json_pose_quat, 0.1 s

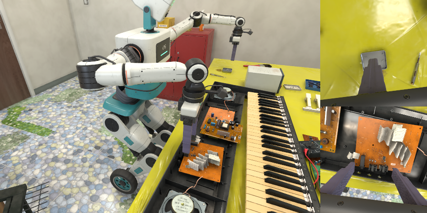R 408 -435 69, 1 0 -100, 2 -100 0, 92. L 491 570 102, 0 0 -100, 0 -100 0, 0. Base. Camera 506 -974 516, -32 81 -50, 93 36 0
{"right": {"position": [0.408, -0.435, 0.069], "rotation": [0.000, -1.000, -0.009, -0.004], "gripper": 0.092}, "left": {"position": [0.491, 0.570, 0.102], "rotation": [0.002, -1.000, 0.001, 0.000], "gripper": 0.000}, "base": [0.000, 0.000, 0.000]}

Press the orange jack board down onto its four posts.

{"right": {"position": [0.407, -0.434, 0.051], "rotation": [0.002, -1.000, -0.009, -0.003]}, "left": {"position": [0.491, 0.569, 0.102]}}
